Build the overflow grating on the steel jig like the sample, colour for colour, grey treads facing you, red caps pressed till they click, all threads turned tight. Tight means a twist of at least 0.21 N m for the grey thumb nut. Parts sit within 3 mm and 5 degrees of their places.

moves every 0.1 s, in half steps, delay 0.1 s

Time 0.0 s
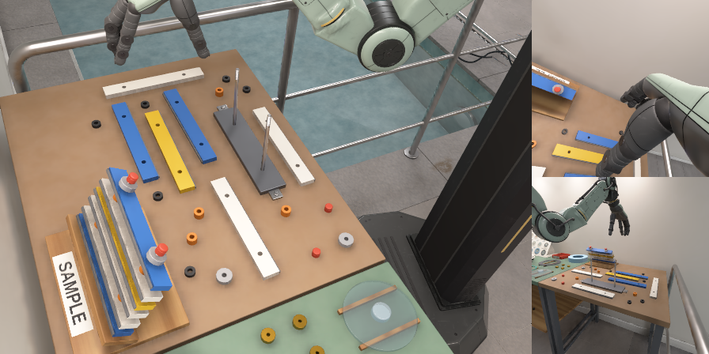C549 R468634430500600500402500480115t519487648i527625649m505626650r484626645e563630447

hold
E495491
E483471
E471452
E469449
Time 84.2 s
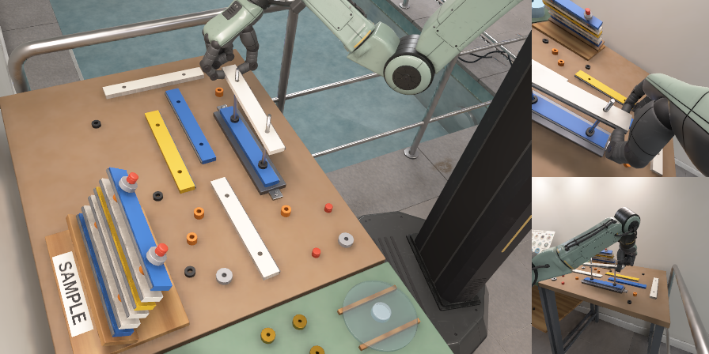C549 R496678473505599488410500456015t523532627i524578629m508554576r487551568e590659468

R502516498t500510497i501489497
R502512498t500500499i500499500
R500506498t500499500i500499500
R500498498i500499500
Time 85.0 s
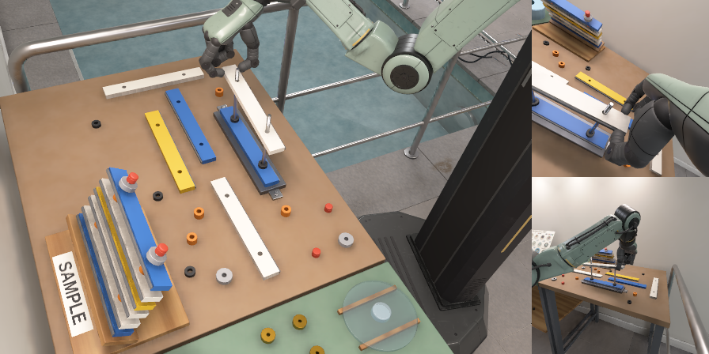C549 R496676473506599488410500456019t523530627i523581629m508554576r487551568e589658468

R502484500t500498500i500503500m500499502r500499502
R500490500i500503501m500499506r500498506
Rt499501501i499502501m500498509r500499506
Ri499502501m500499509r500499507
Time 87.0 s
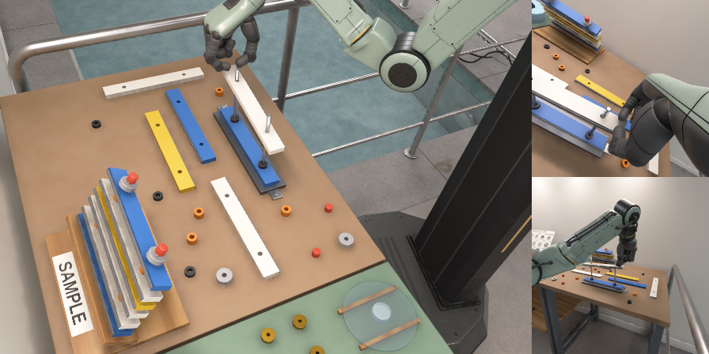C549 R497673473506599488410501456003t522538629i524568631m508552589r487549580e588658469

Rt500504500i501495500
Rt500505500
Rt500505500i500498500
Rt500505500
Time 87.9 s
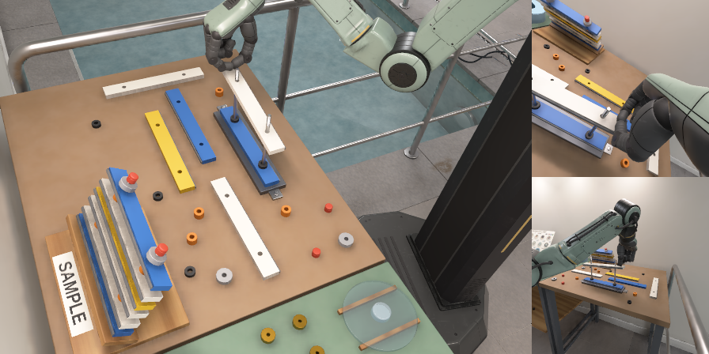C549 R497673473506599488410501456000t522548629i525563631m508552589r487549580e588658469

Rm500500496r500500496
R500502500m500500497r500501497
R500504500m500500497
R500506500
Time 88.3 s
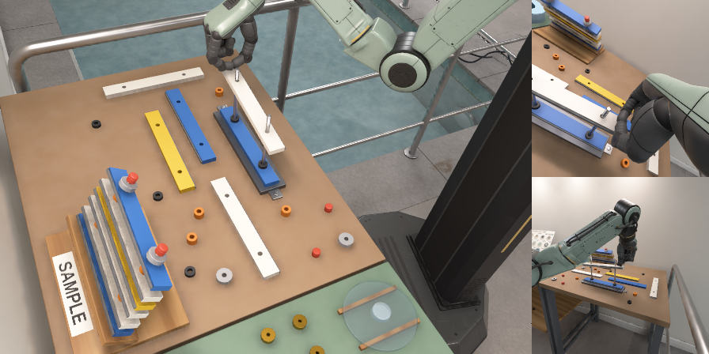C549 R496673473506599488410501456000t522547629i525562630m508552584r487549575e588658469

R500508500r500500499
R500508500t500501499
R500508500
R500510500t501508495i502492495
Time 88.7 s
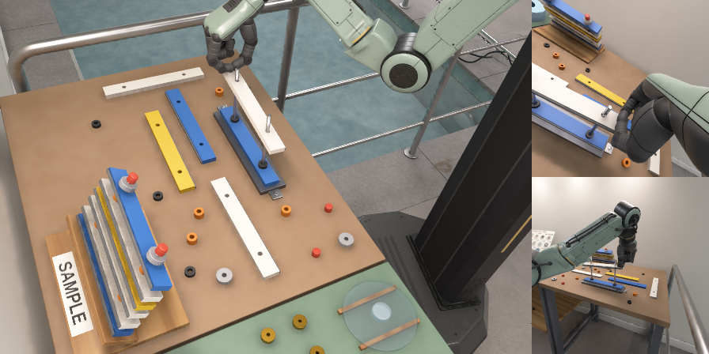C549 R497674473506599488410500456000t522547628i525562630m508552582r487549573e588658468

R500514500t502516491i503485491m500500499r500500499
R500516500t504520489i504482489m500501497r500501497
R498514500t503520489i503483489m500500496
R500508500r500501497
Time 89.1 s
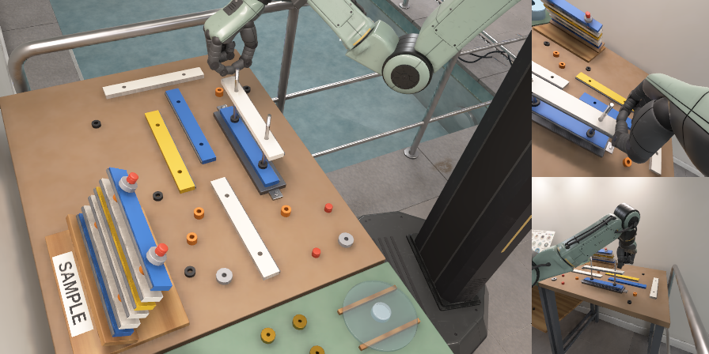C549 R497676473506599488410501456000t522548628i526560629m508553581r487550572e589658468

R502506498t503518490i503485490m500501497r500501498
R500508500
R500508500i503486490
R500506500t503516491i503486491
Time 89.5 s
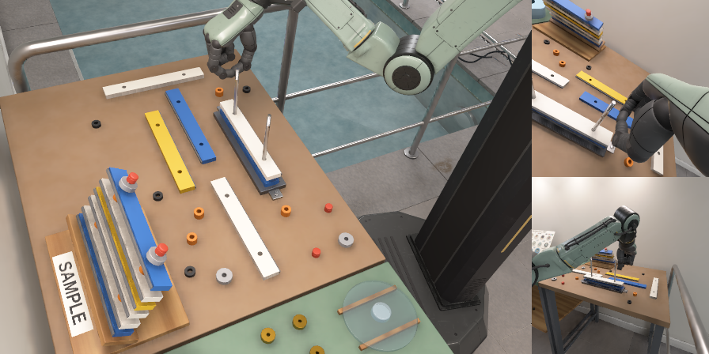C549 R497678473506599488410500456000t522548628i526561630m508554577r487551569e590659468

R500504500t503514492i503488492m500500499r500501499
Rt502510493i502492494m500501497r500501497
Rt502506496i502496497
Rt501503497i501498498m500501497r499501497
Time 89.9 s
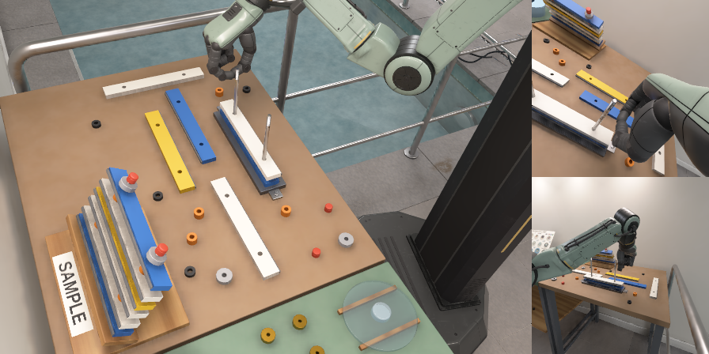C549 R496679473506599488410501456000t521548628i525561630m508554575r487552567e590659468

Rt500499500i500502501m500501498
R496502499t500498500m500500501r500500501
R483504494498504500500t500495500i499506501m500498505r500499504
R462504488494506499500t500487502i499515501m500498508r501497509
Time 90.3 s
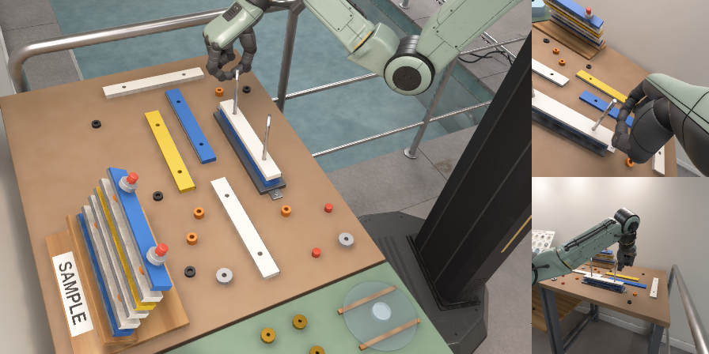C549 R496679472506599488410501456000t521547628i526563630m508555573r486552565e590659467

R438508473491512496500t500484500i497519500m500499510r500497512
R424512454489518496500t500487501
R431516429486524497500t501494500m500500507r500499506
R447520408486526497500m500499506
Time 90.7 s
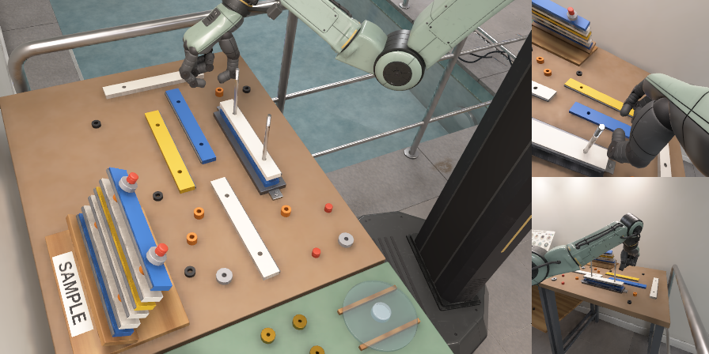C549 R484681466508598481406501465017t522531628i523581631m508553584r486549577e582656467

R470522394490526500500
R489524385492524500500t500501500i500499500
R503528382492522500500
R512530382491522502500
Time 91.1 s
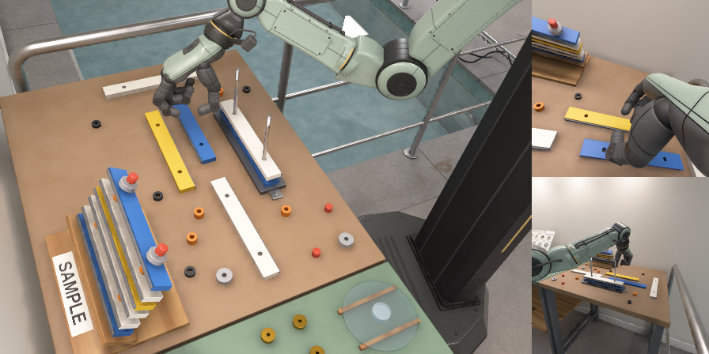C549 R476685447507596472402501481019t522530629i523583630m508552589r487548580e583657459

R518534383493520503500t500501500i500499500
R519534386494516501500
R521536386494516501500
R523538386496514501500
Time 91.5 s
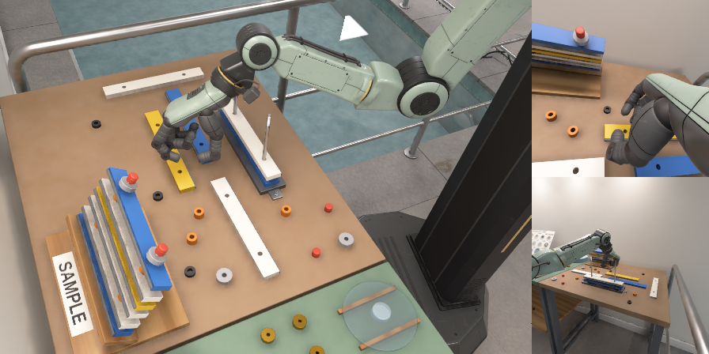C549 R479693418502594466400501497017t522531629i523582630m508552590r487548580e591660450

R522536392496512501500
R519532404496510501500
R517526426498508502500
R512518451498506502500
